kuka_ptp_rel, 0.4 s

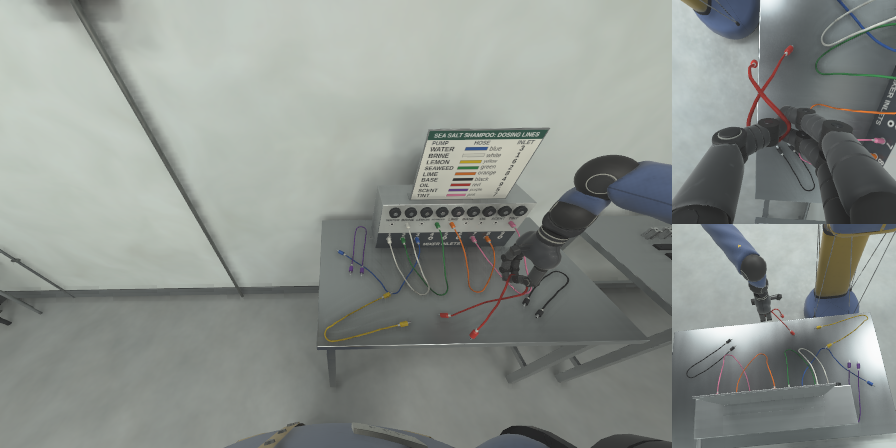R joints 103 84 -108 121 -85 -2 125, 530 -569 1141, 0 -1 -100, 100 5 0, 0, tips 0 -3 174, 15 3 178, -15 4 177. Torso joints 925. Base. Camera 137 -12 1747, 73 -1 -68, -1 -100 -1

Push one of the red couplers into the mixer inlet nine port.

PTP_REL {A1 17.17, A2 -2.30, A3 -16.23, A4 4.61, A5 0.91, A6 2.37, A7 15.39}
